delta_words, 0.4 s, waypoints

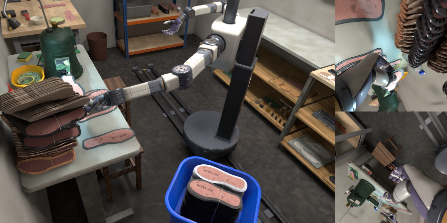R 22 781 1878, -85 -2 -52, -9 99 11, 47, tips 15 16 124, 21 78 126, 4 78 126, -13 78 122, -28 80 109. L -384 794 976, -91 -12 40, 16 -99 6, 0, tips 15 -35 124, 21 -50 125, 4 -48 126, -13 -47 122, -28 -49 109. Base. Camera 1706, 4 65 76, 100 -6 0

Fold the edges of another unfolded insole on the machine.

R right 0 open 1t500500500i500500500m500500500r500499500l500500500 L left 2 away 4 tipaway 0 open 1t501487496i499505498m501506497r500500500l500500500 B500500500
